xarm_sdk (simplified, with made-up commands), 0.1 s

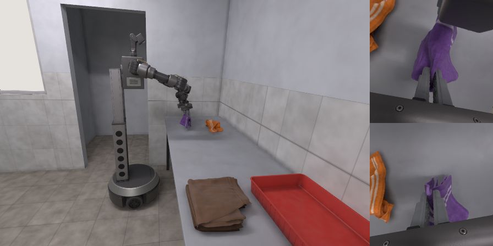R 569 -128 164, 26 -4 -96, -96 -6 -26, 8. L 563 -20 164, 27 -25 -93, -96 -9 -26, 8. Base. Camera 91 -1797 638, 24 92 -30, 97 -24 4
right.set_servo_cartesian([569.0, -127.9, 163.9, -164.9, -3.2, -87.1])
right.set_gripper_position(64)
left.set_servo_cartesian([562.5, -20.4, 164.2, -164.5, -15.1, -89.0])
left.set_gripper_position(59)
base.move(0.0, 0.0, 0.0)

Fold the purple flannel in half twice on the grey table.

right.set_servo_cartesian([566.2, -130.8, 162.6, -162.7, -3.2, -93.8])
right.set_gripper_position(11)
left.set_servo_cartesian([571.6, -22.2, 162.9, -162.0, -14.5, -95.6])
left.set_gripper_position(34)
